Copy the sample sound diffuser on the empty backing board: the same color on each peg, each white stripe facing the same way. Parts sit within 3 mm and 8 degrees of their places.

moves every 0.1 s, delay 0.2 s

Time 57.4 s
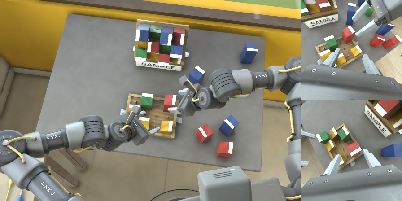C568 R527808375453584528552500586070e618749372 L505805353554570547566500424070e406741311

R559500524500520500500 L558507496500504501500
R558500524500520499500 L558507497500504500500e556503535
R558500524500520499500 L558507497500504500500
R557501524500519499500 L555507497500504500500
R558503524500519500500 L550506497500504500500
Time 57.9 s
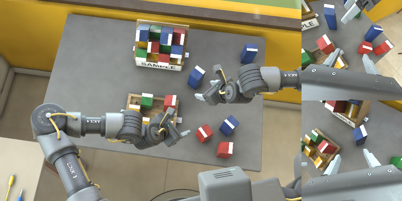C568 R555808387465584542577500564070e639743367 L533809352557571542560500420070e431744331

R559505524500519500500 L541506497500503500500
R558508523500519500500e532500479 L529504498500502500500
R556512523500519500500 L519502498500502500500
R547516519500516499500 L509500499
R536519514500512499500
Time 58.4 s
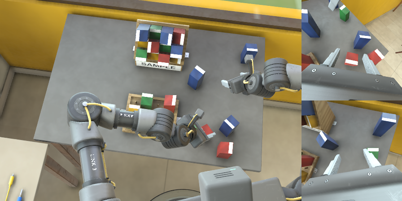C568 R583810399479584550593501537070e657743358 L555812351559571539555500417070e453746340

R522518508501507500500
R512516504501504500500
R505509502
hold
R499500500
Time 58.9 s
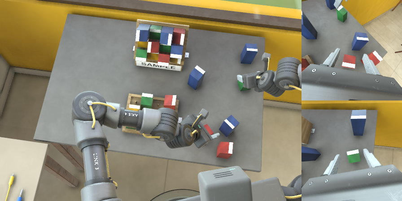C568 R598818406489584554598500520070e664747352 L557812351559571538555500416070e456747340

hold
L500500500
hold
hold
R499499500
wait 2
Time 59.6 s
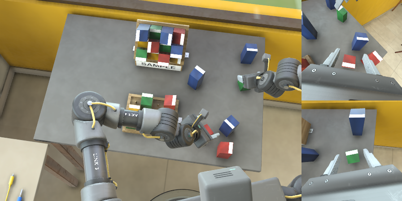C568 R599819406490584554598500519070e664748352 L557812351559571538554500416070e456747340

hold
L499509500
L499519500
L499530500
L499532500501500500491e496530494
L499527500
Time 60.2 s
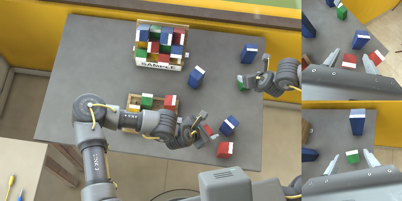C568 R599819406489584554598500519070e664748352 L557816351559571538554500416070e455750340

L499519499
L500509499
L500504499
hold
L500500500500500500465
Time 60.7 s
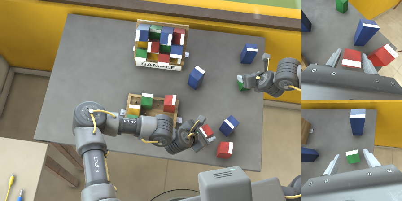C568 R599819406489584554598500519070e664748352 L557826351559571539554500416061e454760338

hold
hold
hold
L500498500
L499490500500499500500
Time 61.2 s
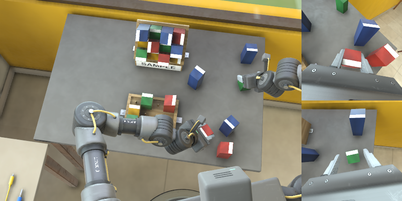C568 R599819406490584554598500519070e664748352 L557826351559571539554500416043e454761337

L498480500
L492467502500496500500
L486459504500493500500
L474457506500487500500e498449504
L465461508500482500500e498446504
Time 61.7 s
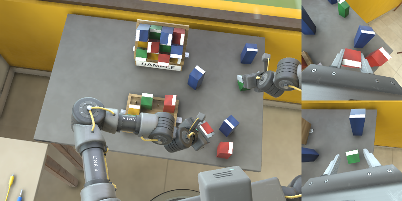C568 R599819406489584554598500519070e664748352 L555818351558570541557500418043e454755339

L458470510500479500500e499447501
L456479511500478500500
L455486511500478501500
L455489510500478501500
L455492510500478501500
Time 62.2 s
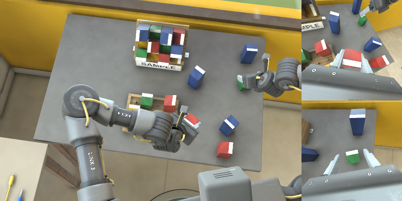C568 R599819406489584554598500519070e664748352 L538803355544570556579500439043e452732340

R500500499 L455495510500478500500
L455499510500478500500
L455504509500478500500e525470497
L462512507500481501500e530477499
L471519505500486501500e526492502
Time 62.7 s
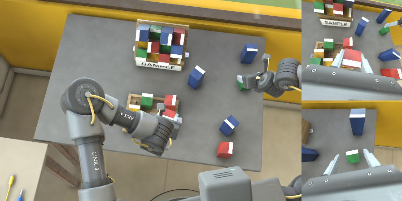C568 R599819406490584554598500519070e664748352 L516800360522570568595499470043e457716339

L483521503499491501500e515508504
L491516502
L496510500
hold
hold
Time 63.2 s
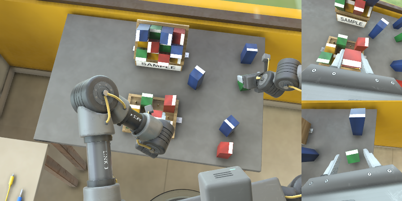C568 R599819406489584554598500519070e664748352 L506808361510571570599500486043e465713339

hold
L500500500
L500501500
L500503500501499500500
L500505500
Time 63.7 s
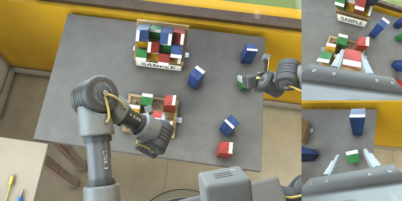C568 R599819406489584554598500519070e664748352 L506808361510571570599500486043e465714340

L501506501
L500506501501500500500
L500506500
L500506500501500500500
L500506500501499500500
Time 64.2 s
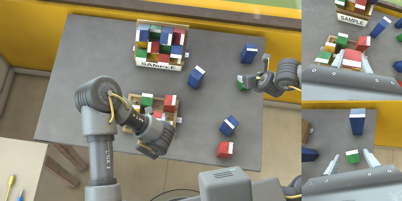C568 R599819406489584554598500519070e664748352 L506811362509570571599500487043e467717340

L500506500
L500507500
L500506500
L499506500
L499506500
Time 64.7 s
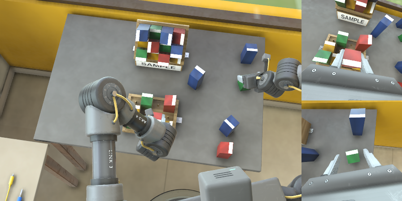C568 R599819406489584554598500519070e664748352 L507814362508569572599501488043e469720341

L500506500
L500506500
L500506500
L499506499
L500506499
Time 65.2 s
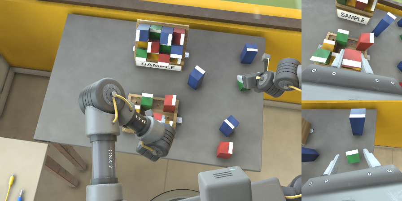C568 R599819406489584554598500519070e664748352 L506817362508569572599501488043e469723342

L500506499
L500507500
L500506500
L500506501
L500507501
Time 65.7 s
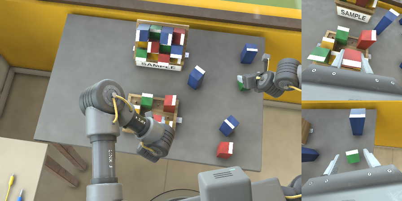C568 R599819406489584554598500519070e664748352 L506820361508569572599501488043e468727342

L500507501
L500506501
L500506501
hold
L500500500500500500500
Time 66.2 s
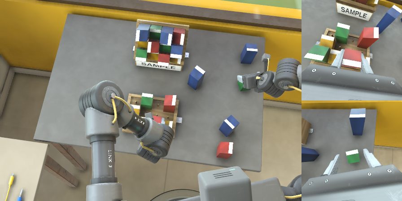C568 R599819406489584554598500519070e664748352 L506823361508569571599500488043e467730343

L500500501
hold
hold
hold
hold
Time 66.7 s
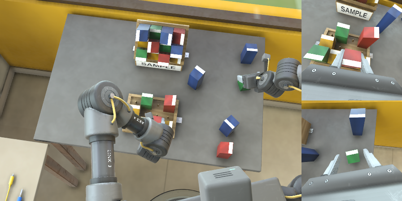C568 R599819406490584554598500519070e664748352 L506823361508570571599501488043e467730343

R500507500 L500500501501500500513
R500515500
R500522499
R500524500500500500491
R500520499 L500500500
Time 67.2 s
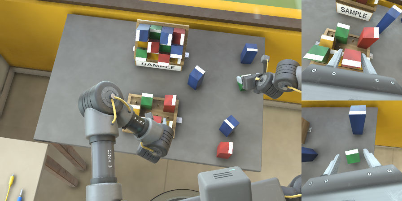C568 R598821406490584554598500519070e664749352 L506823361509569572599500488056e467730343

R500514500500500500460 L500498500
R500507500500500500462 L500490500
L500480500
L499466500
L495458500500502500514
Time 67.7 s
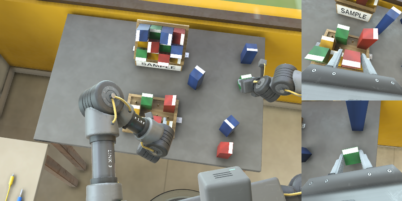C568 R598829406490584554598500519043e664754351 L506821362508569572599501488056e467729343

L481459498500505500500e452463485
L467467496499509500500e409482474
L459477495499511500500e377510459
L458485496500512499500e369534443
R499501499 L458492495500512499500
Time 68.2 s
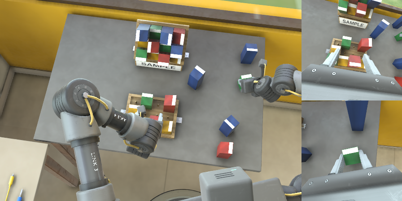C568 R599829406489584554598500519043e664754351 L499804360513570571598501480070e453714337

R498495499 L454494495501513499500
R497487498 L450495493500515500500
R489476497500501500500 L443496493501516500500
R478469492500502500500 L440496492501517499500e449518405
R466467489500504500500e464474530 L443498492501516499500
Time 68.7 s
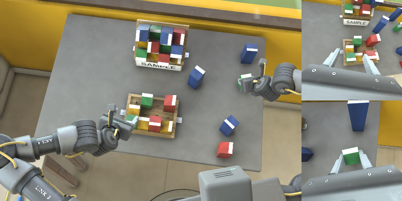C568 R598826405490584553598500519043e663753352 L477800358528570566592501460070e400732303

R457468486500505500500e450459538 L451499494501514499500
R451470485500505500500e436447539 L464501495500511499500
R448473483500505499500e426443534 L474501497500507499500
R447476482499505499500e418440526 L485500498500504500500
R447478481499506499500e413439516 L493500499
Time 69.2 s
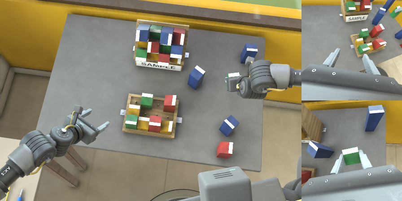C568 R579812399492584554599501513043e646739365 L454799354543569558580500440070e385737268

R447478481500506500500e409439504
R446479480500506500500e412444494
R445480480500505500500e413446483
R445481480499506500500e421458478
R446482481500506500500e429470475
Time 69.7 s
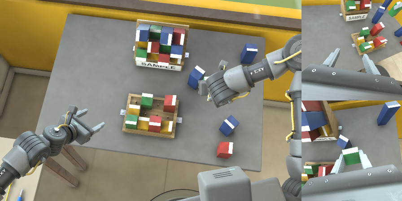C568 R554802390498584555600500504043e605711370 L451799354544569557579500438070e384737265

R445484481500505500500e435476472
R445487481500505500500e438483470
R444490480500505500500e442493471
R445497480500505500500e447505475
R445505481500505500500e447514476
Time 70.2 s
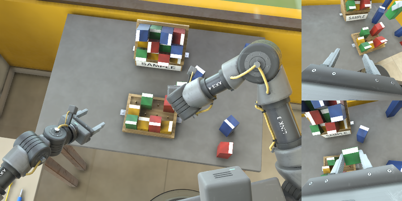C568 R528794381503584555600500494043e570696357 L452799354544569557579500439070e384737265

R455516484500505501500
R469525489
R484526494
R493520498500500500500
R498512499
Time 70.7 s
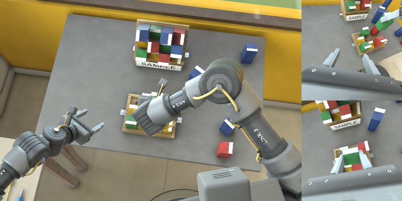C568 R506800373507584554599500487043e548703347 L451799354544569557579500439070e384737265

hold
hold
hold
hold
hold
hold
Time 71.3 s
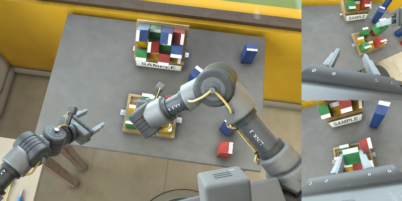C568 R505804372507584554599500487043e545707347 L451799354544569557579500439070e384737265

R501500500
hold
hold
R501500500
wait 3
R501501499
R502503498500501500500
R503505497
R503505497
R503505497
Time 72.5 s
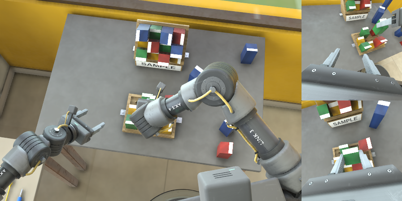C568 R506805372507584554599500487043e545708347 L451799354544569557579500439070e384737265

R503505497
R503505497
R503505498
R501506499
R500507499
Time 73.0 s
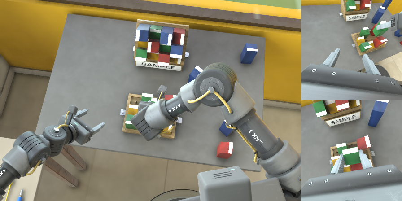C568 R507807371508584554599500486043e544709348 L451799354544569557579500439070e384737265

R500506500
R500506500
R501506500
R500506500
R501506500
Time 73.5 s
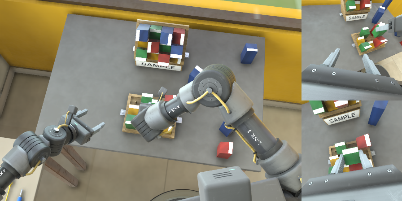C568 R508810370508584554599500486043e544712348 L451799354544569557579500439070e384737265

R500506500
R500507499
R500506500
R500506500
R500506500
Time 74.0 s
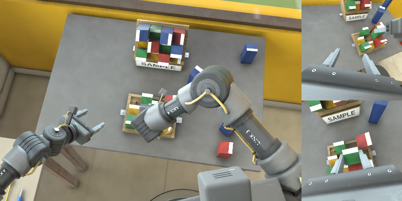C568 R508813371508584554599500486043e543714348 L451799354544569557579500439070e384737265

R500506499
R500506499
R500506500
R501506500
R501506500
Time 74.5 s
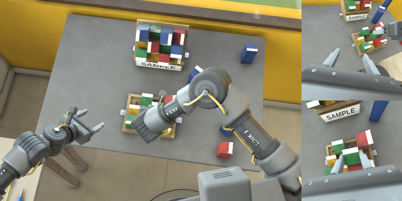C568 R508816370508584554599500486043e542717348 L451799354544569557579500439070e384737265

R500506500
R500507500
R500506500e501509503
R500506500
R500506500
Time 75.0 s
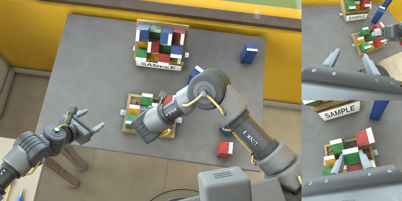C568 R508820371508584554599500486043e542719349 L451799354544569557579500439070e384737265

R501506500
R501506499
R500506500
R500506500
R500506500e502508503
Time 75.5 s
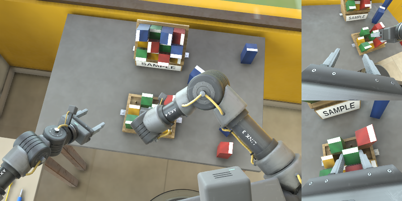C568 R508823371508584554599500486043e542723349 L451799354544569557579500439070e384737265

R500506499
R500506500
hold
hold
hold
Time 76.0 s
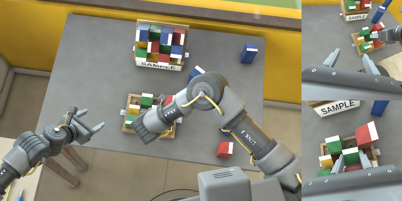C568 R508826371508584554599500486043e542726350 L451799354544569557579500439070e384737265

R500496499
R500491499
R500490500
hold
hold
hold
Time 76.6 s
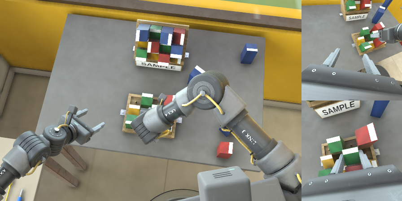C568 R508824370508584554599500486043e542724350 L451799354544569557579500439070e384737265

R500495500
R500470500
R501447500501499501500
R501455500
R501482499
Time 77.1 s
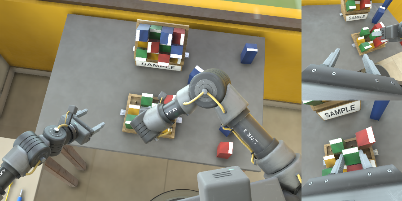C568 R507817371507584554599500486043e543722350 L451799354544569557579500439070e384737265

R501503500
R500507502
R500507501
R500506500
R500506499
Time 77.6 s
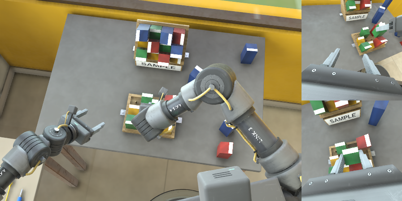C568 R508811371507584555599501487043e546714350 L451799354544569557579500439070e384737265

R500506499
R500506500
R500506500
R501506500
R501506499
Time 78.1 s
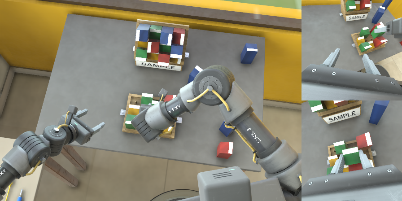C568 R508813371507583555599501487043e545717350 L451799354544569557579500439070e384737265

R500506500
R500507500
R500506500
R500506500
R500506500
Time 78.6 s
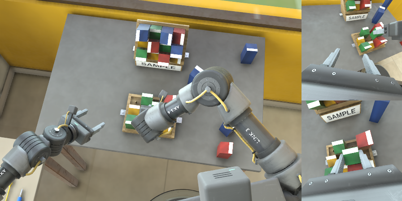C568 R508817371507584555599501487043e544719351 L451799354544569557579500439070e384737265

R500507499
R500506499
R500506500
R501506500
R501506500
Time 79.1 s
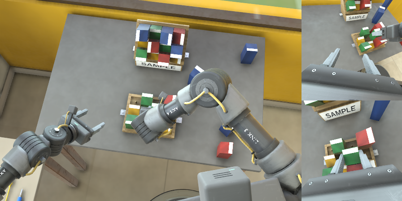C568 R508820370507583555599501487043e544722351 L451799354544569557579500439070e384737265

R501506500
R500506500
R500506500
R500506500
R500506500
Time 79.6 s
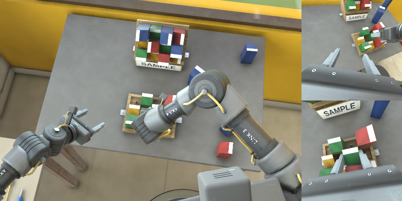C568 R508823370507584555599501487043e543724351 L451799354544569557579500439070e384737265

R500506500
R500506500
R500505500
hold
hold
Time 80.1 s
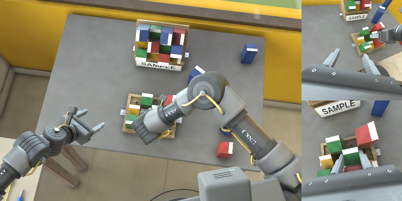C568 R508826371507584555599501487043e543727351 L451799354544569557579500439070e384737265

hold
R500500500500500500500
L500500500
hold
hold
R500500500500500500513
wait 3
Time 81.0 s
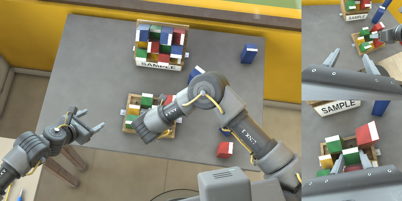C568 R508826371507584554599500487051e543727351 L451799354544569557579500439070e384737265

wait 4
R500497500 L503500499500501500500
R500491500 L512501498499503500500
R501481500 L524502496499506501500
R502469500 L538504493498509502500
R506461505501497500514 L548505491498511502500
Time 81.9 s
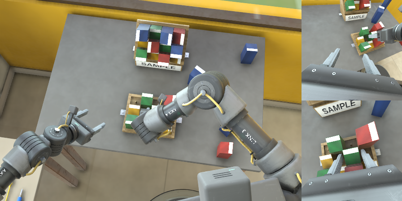C568 R507825371507584554599500487056e543726351 L452799354545569557578500438070e384737266

R516460516502489500500 L557506489498514502500
R529466529503480500500 L561506489498515502500e519497551
R539477539503472500500 L565506489498516503500
R544489543503469501500 L565506489498516503500
R547497544503467501500e604497534 L565507488498516503500
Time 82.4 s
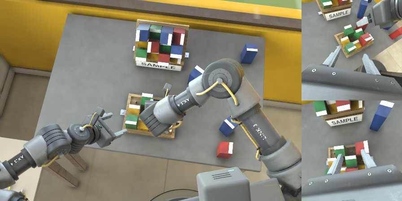C568 R513808376499582557600500501056e554712356 L475802350553572545564500424070e390737284

R546500543504467501500e613507526 L563507488498516503500
R543501540504469502500e616520516 L562506488498515503500
R540502536503471502500e613533506 L563506487498515503500
R534502531503475503500 L563506487499516503500
R528503526502479502500 L563507487499516503500e561497547
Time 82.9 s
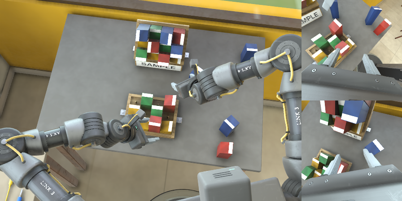C568 R533806396469579553586500551070e602711370 L506805345559576528542500409070e407737312

R519502518501485502500 L561506488499516503500
R511501511501491501500 L560506488499516503500
R505500504501496501500 L560506488500515503500
L561506488500515503500
L562506488500515504500
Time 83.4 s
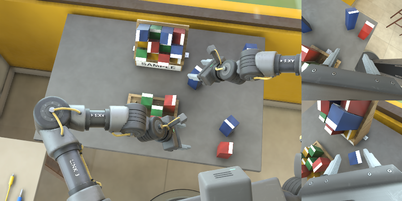C568 R545807407452577543567500574070e632721368 L537809339559580510517500401070e435736333

R500501500 L559506488500515504500e567496515
L552505489500513503500
R500500500 L542504492500511502500
L528503495500507501500
L517501497501505500500
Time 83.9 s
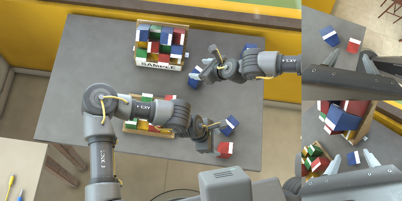C568 R546807408452576543566500575070e633721368 L565812334555583496493500400070e468735343

L508500498
hold
hold
hold
L499507500
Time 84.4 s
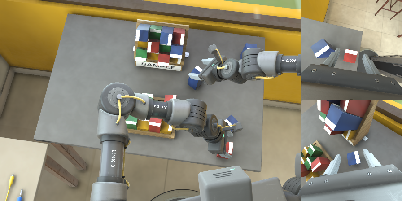C568 R546807408452576543566500575070e633721368 L574812333554584492485500401070e477736343

L498515500
L498523499
L499525500500500500491
L500521500
L500515500500500500460
L500508500
